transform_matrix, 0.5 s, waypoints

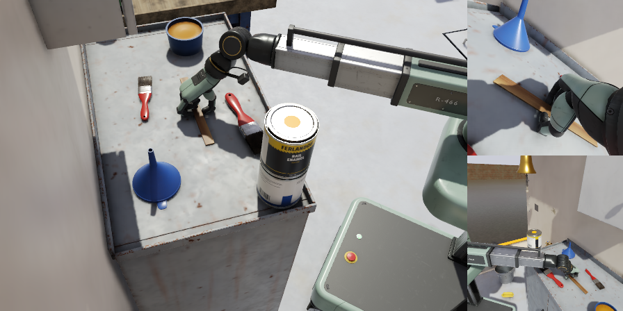R 746 206 -4, 0 0 -100, 67 74 0, 11, tips 17 28 106, 18 64 108, 6 43 74, -10 40 66. Camera 291 885 877, 27 -54 -79, -88 -48 2
matrix: -0.739 0.674 -0.002 0.746 0.674 0.739 0.005 0.206 0.005 0.002 -1.000 -0.004; gripper: 0.011; thumb: 0.017 0.028 0.106; index: 0.018 0.064 0.108; middle: 0.006 0.043 0.074; ring: -0.010 0.040 0.066

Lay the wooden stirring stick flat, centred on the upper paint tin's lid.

matrix: -0.739 0.673 -0.003 0.745 0.673 0.739 0.003 0.206 0.004 0.001 -1.000 0.014; gripper: 0.000; thumb: 0.018 0.034 0.104; index: 0.019 0.058 0.105; middle: 0.006 0.043 0.069; ring: -0.010 0.040 0.061
